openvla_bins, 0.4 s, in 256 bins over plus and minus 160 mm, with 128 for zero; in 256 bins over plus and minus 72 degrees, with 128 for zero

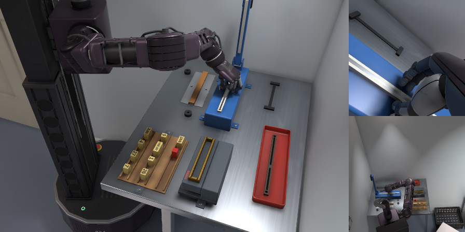R 187 -96 1131, 1 70 72, 92 27 -28, 23, tips 13 22 105, 20 57 105, 5 58 105, -8 34 56, -18 32 50. Base. Camera 778, 0 -73 -68

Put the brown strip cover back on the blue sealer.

127 116 118 128 128 128 70 128 128 128 128 128 129 128 127 128 128 128 128 128 128 128 128 128 128
